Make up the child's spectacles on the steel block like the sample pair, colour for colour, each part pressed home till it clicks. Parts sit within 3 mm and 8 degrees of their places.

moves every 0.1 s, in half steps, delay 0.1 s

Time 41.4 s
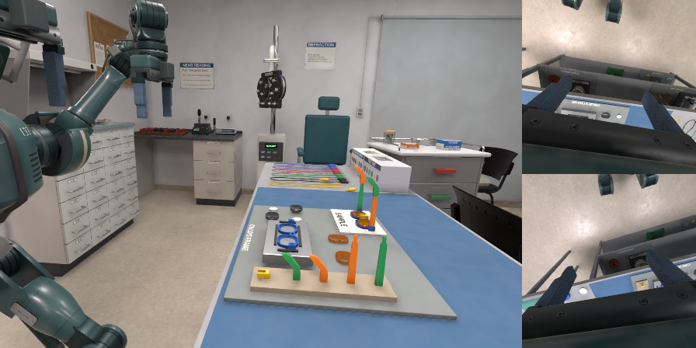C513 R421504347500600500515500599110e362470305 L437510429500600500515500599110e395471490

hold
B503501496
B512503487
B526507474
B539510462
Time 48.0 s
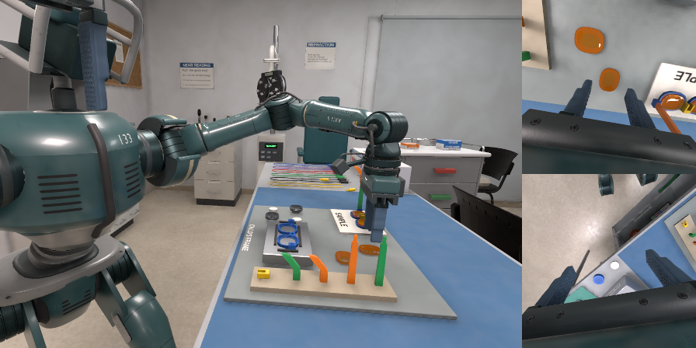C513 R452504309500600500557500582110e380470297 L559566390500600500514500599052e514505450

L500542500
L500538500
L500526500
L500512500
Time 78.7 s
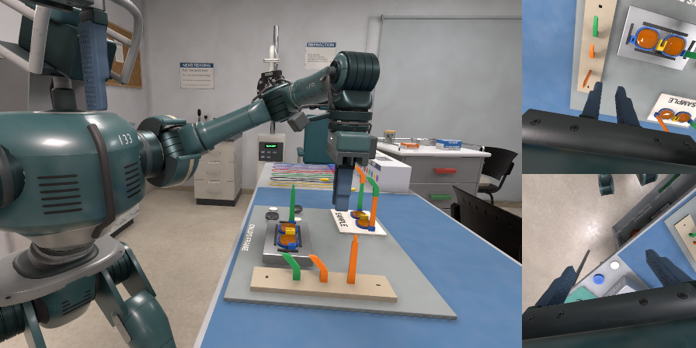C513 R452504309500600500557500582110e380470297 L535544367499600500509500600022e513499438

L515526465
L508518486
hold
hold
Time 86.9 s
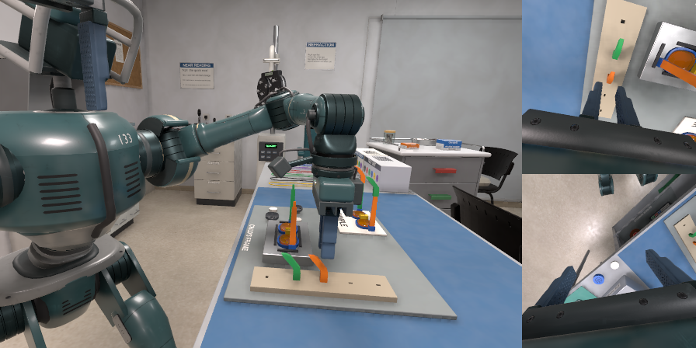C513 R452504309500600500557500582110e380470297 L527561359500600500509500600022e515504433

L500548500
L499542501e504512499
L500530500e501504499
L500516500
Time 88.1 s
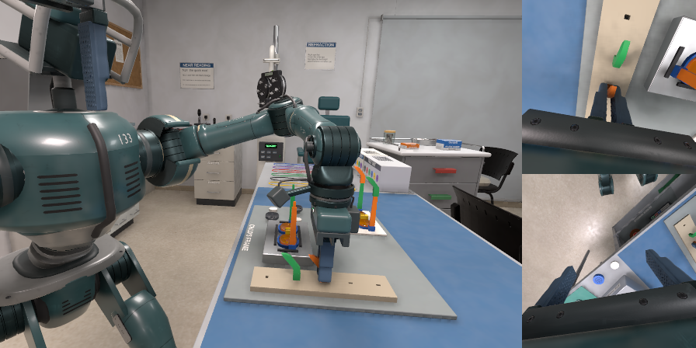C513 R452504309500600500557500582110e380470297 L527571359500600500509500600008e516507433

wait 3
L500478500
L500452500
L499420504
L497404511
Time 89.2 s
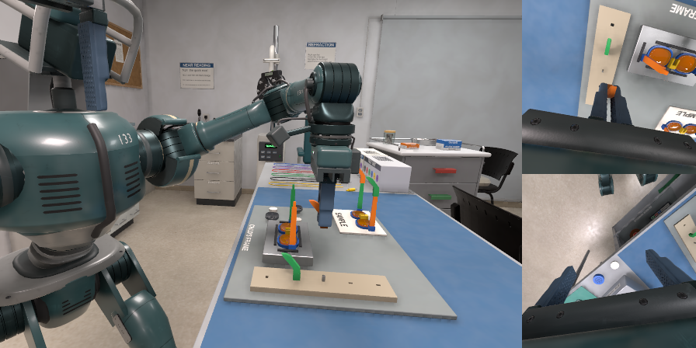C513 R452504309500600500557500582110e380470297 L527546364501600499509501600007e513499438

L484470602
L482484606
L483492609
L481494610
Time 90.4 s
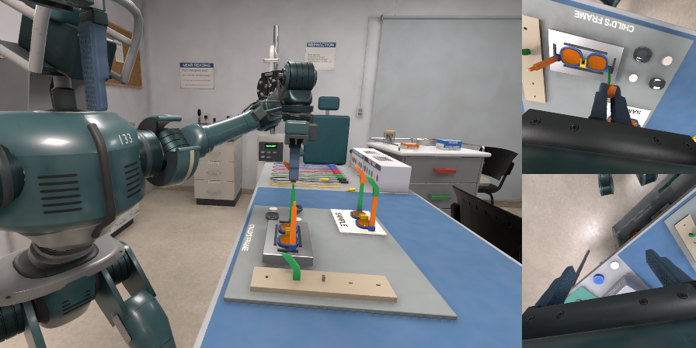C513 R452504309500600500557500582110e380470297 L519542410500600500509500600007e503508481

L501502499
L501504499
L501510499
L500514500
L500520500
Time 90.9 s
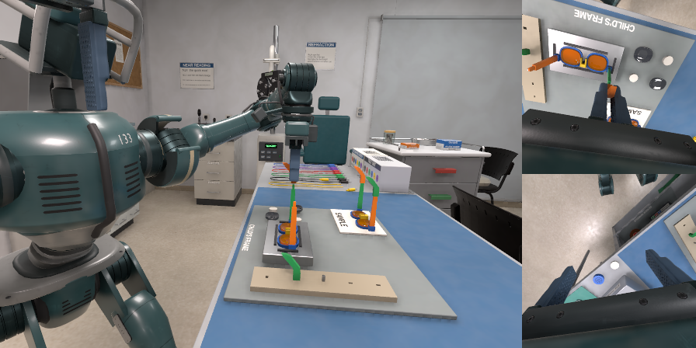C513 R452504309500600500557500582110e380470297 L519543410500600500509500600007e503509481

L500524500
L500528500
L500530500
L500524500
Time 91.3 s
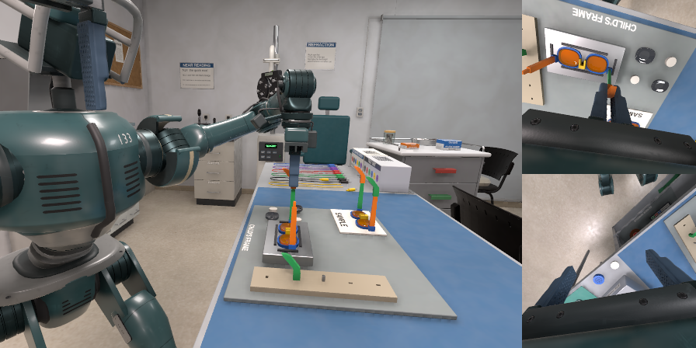C513 R452504309500600500557500582110e380470297 L519546410501600500509500600007e503510481

L501522501
L501510501
L501498501
L500494500
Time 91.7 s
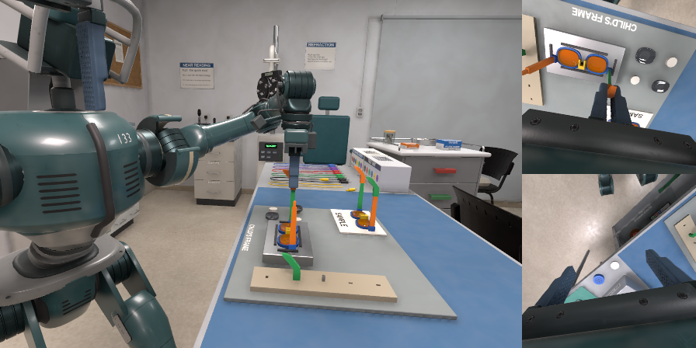C513 R452504309500600500557500582110e380470297 L519546410501600499509500600007e503510481

hold
hold
hold
L501502499
L501504499
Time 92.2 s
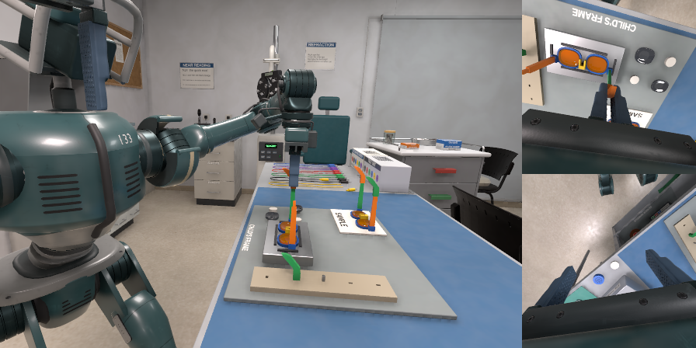C513 R452504309500600500557500582110e380470297 L519545410500600500509500600007e504510481

L500504500
L500502500500500500515
hold
L500500500
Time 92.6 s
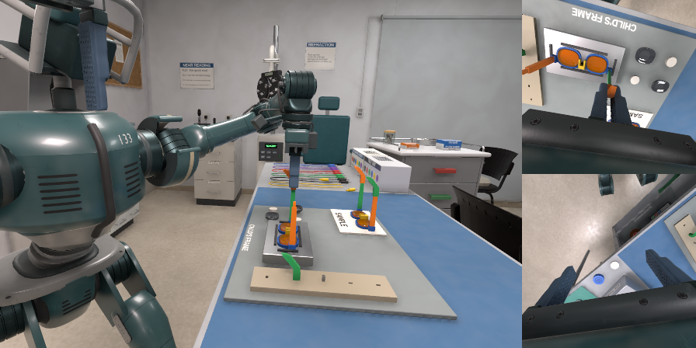C513 R452504309500600500557500582110e380470297 L519546410500600500509500600009e504510481

hold
hold
hold
L500478500
L500454500
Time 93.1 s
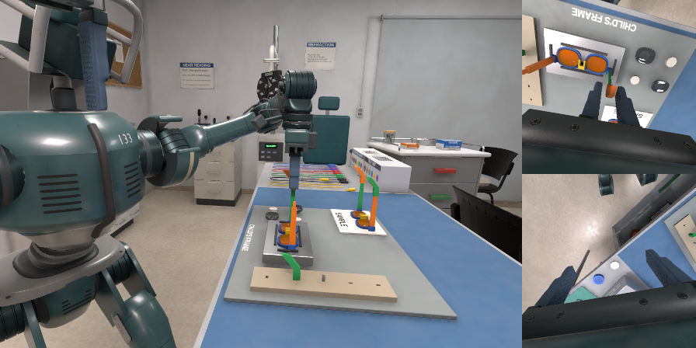C513 R452504309500600500557500582110e380470297 L519546410500600500509500600022e504510481

L499428490e500462480
L498420476
L497450441
L495494408
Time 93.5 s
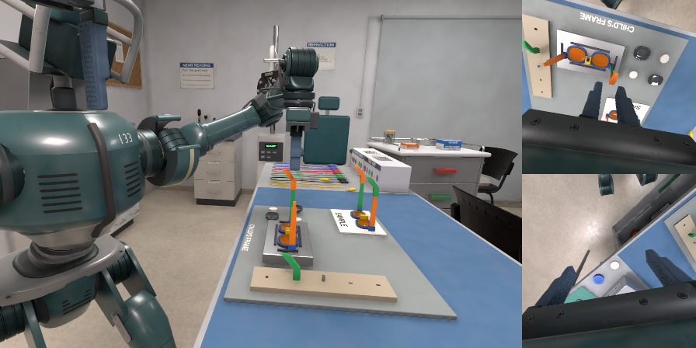C513 R452504309500600500557500582110e380469297 L519533408500600500509500600022e504504477

L495524391
L493534393e519472415
L495538394
L495538394
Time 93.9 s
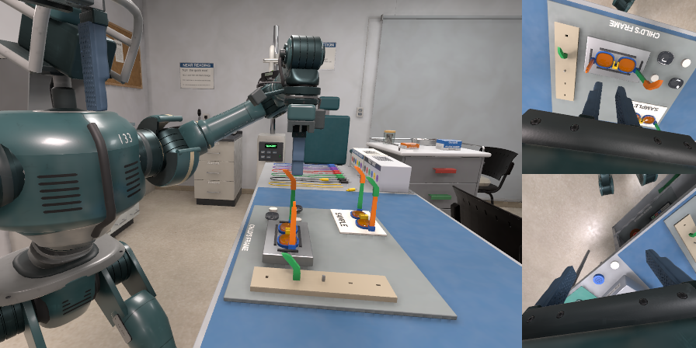C513 R452504309500600500557500582110e380470297 L518535388500600500509500600022e508497460

L495546400
L495556411
L497568429
L500574449
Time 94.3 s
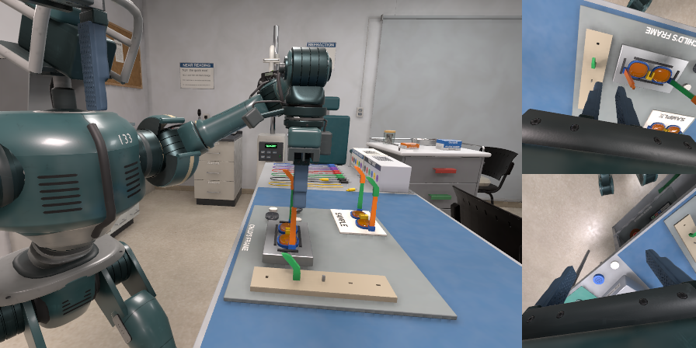C513 R452504309500600500557500582110e380470297 L517544367500600500509500600022e511496442

L500568472e508520477
L500554489e506514491
L500530497
hold
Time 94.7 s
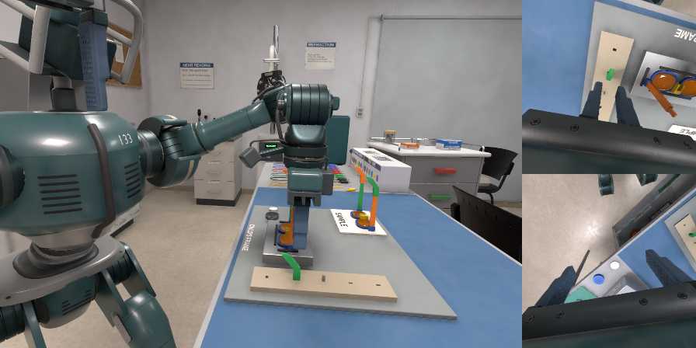C513 R452504309500600500557500582110e380470297 L516558360500600500509500600022e513500435

L500500500
hold
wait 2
L500512500
L500526500
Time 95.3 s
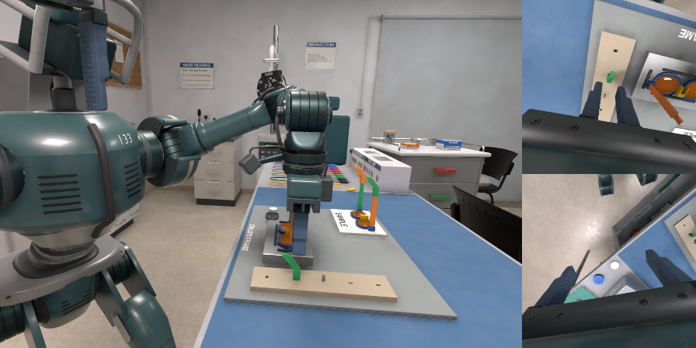C513 R452504309500600500557500582110e380470297 L516559360500600500509500600022e514501435

L500542500
L500548500
L499542501
L499530501
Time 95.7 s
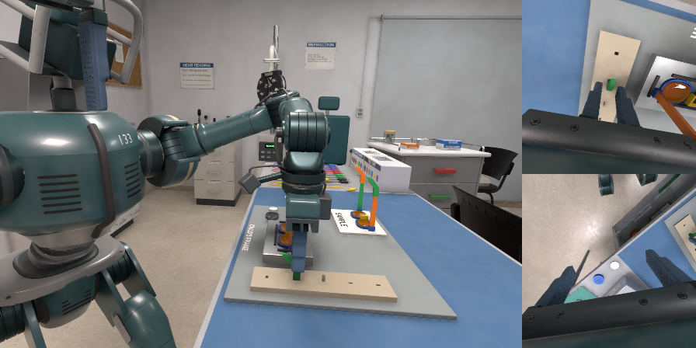C513 R452504309500600500557500582110e380470297 L516568360500600500509500600022e515504435

L500518500
L501510499
hold
hold
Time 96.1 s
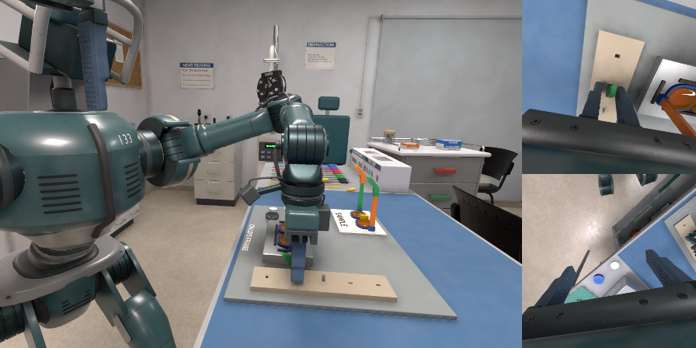C513 R452504309500600500557500582110e380470297 L516571360500600500509500600022e516506434

L500500500500500500478
hold
hold
hold
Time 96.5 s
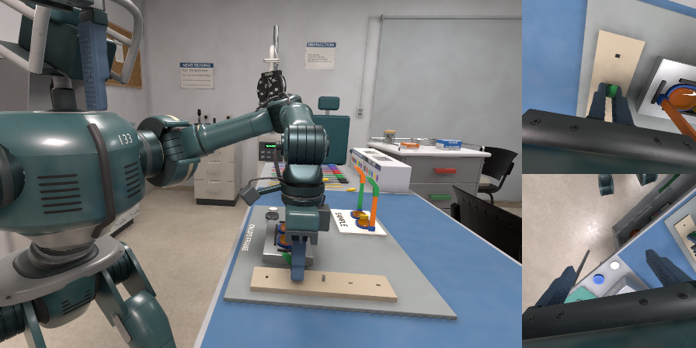C513 R452504309500600500557500582110e380470297 L516571360500600500509500600008e516506434

hold
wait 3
L500478500
L499452501
L500422508e486462514
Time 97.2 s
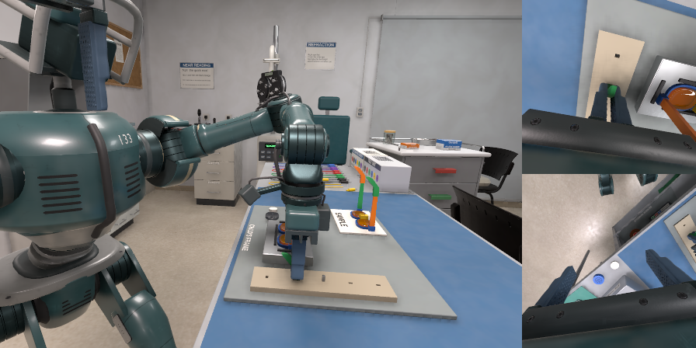C513 R452504309500600500557500582110e380470297 L516570360500600500509500600007e515505434

L500404520
L500400540
L499410558500500500500
L501422574
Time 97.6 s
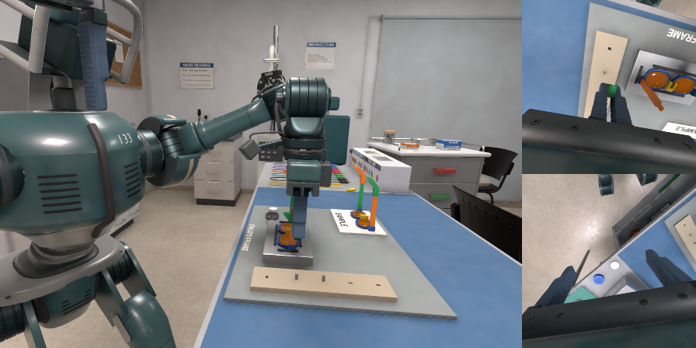C513 R452504309500600500557500582110e380470297 L516552364501600500509500600007e513498439

L501438579
L500474557
L500510528
L501520510
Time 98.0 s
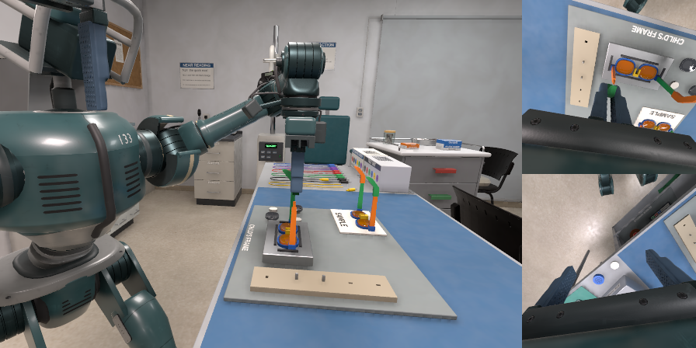C513 R452504309500600500557500582110e380470297 L516539378501600499509501600007e510496453

hold
hold
hold
L500502500
L500506500
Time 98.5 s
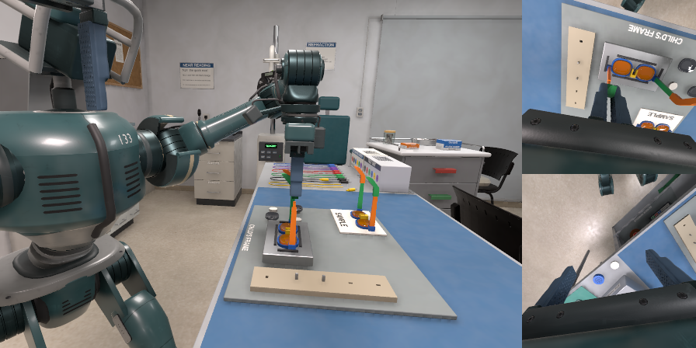C513 R452504309500600500557500582110e380470297 L517542380501600499509500600007e510497454

L500510500
L500514500
L500518500e499498501
L500524500e500502503
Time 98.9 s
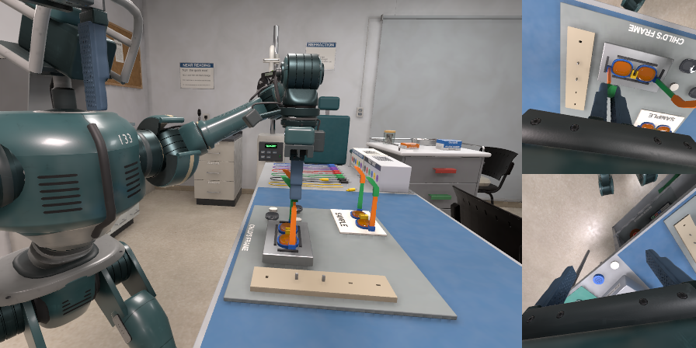C513 R452504309500600500557500582110e380470297 L517543380500600500509500600007e511498454

L500528500
L500532500
hold
hold
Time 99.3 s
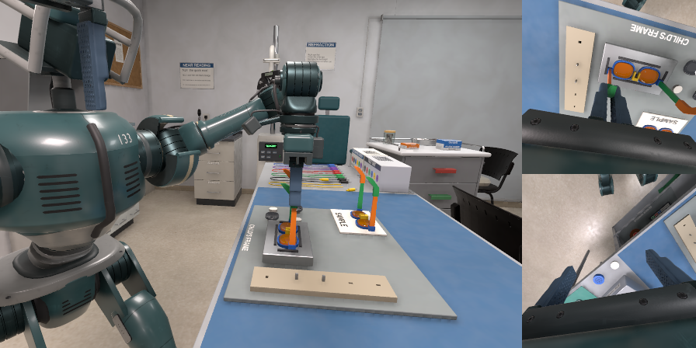C513 R452504309500600500557500582110e380470297 L516546379501600499509501600007e511498454

L501510501
L501498501
L501494501
hold
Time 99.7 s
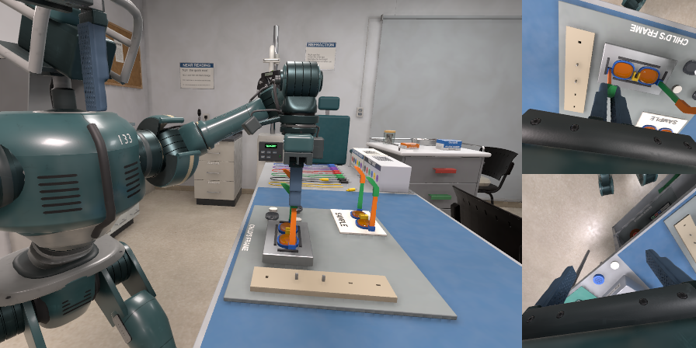C513 R452504309500600500557500582110e380470297 L516546379501600499509500600007e511498454

hold
hold
L500502500
L500504500
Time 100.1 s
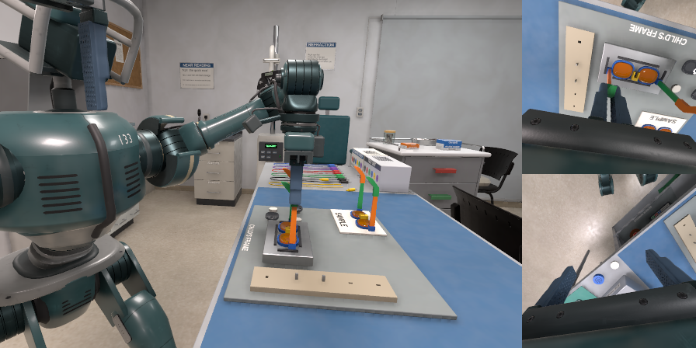C513 R452504309500600500557500582110e380470297 L517545379500600500509500600007e511498454

L500504500
L500502500500500500515
hold
hold
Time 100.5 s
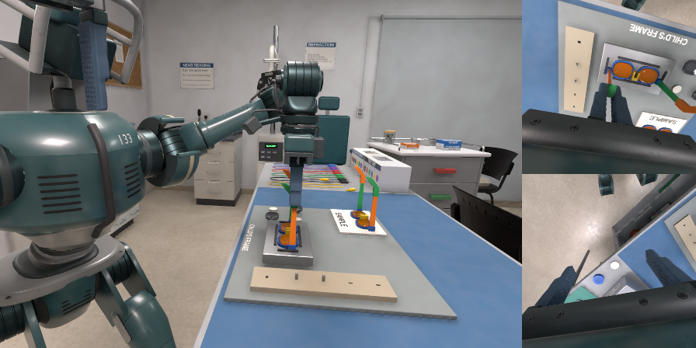C513 R452504309500600500557500582110e380470297 L516546379501600499509500600013e511499454

hold
hold
hold
L500482500
L499458499
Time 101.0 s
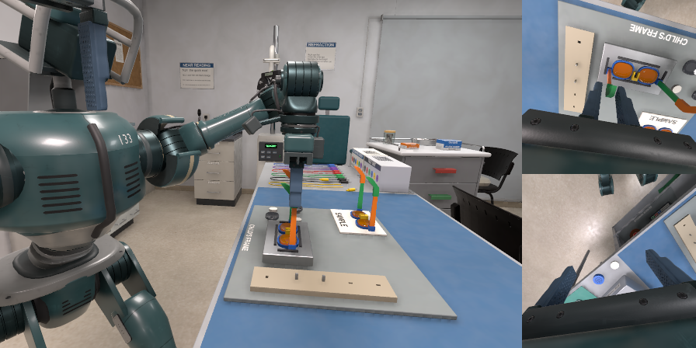C513 R452504309500600500557500582110e380470297 L516546380501600500509500600022e511499454

L489432497
L474420495e483462486
L450428491e480458483
L431446485e481462482
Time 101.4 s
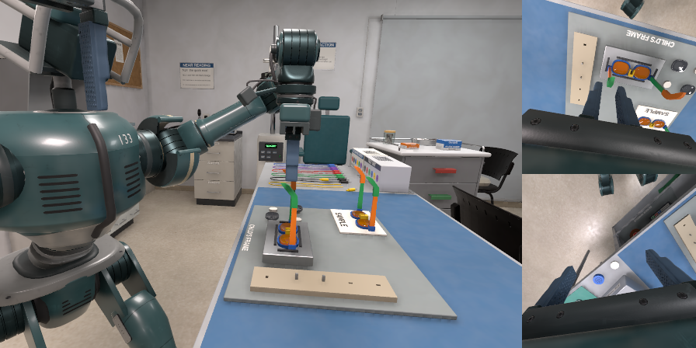C513 R452504309500600500557500582110e380470297 L513532379501600499509501600022e509494453

L436466485e486472483
L455478489
L479490496
L493498499
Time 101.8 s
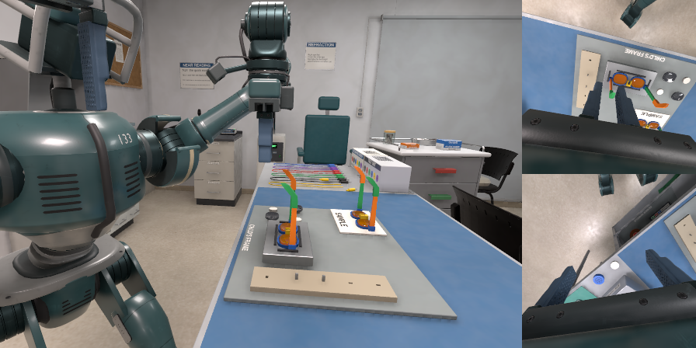C513 R452504309500600500557500582110e380470297 L501525376501600499509501600022e506487450

hold
hold
L500500500
hold
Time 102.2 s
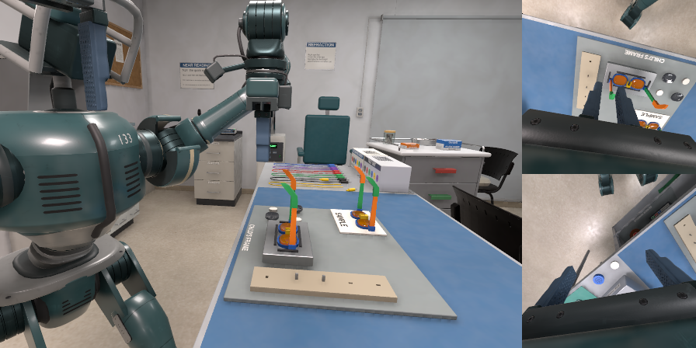C513 R452504309500600500557500582110e380470297 L501525376501600499509501600022e505487449

hold
hold
hold
hold
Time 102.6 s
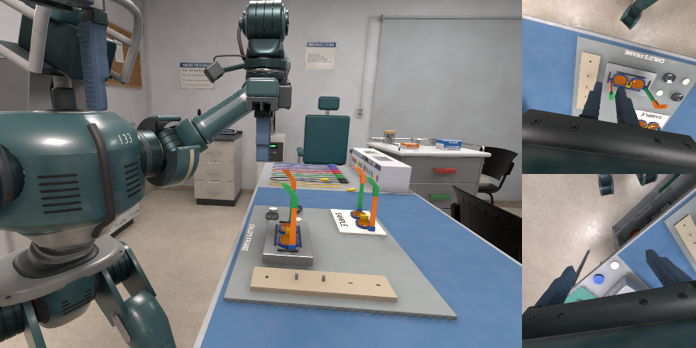C513 R452504309500600500557500582110e380470297 L501525376500600499509501600022e505487449

done
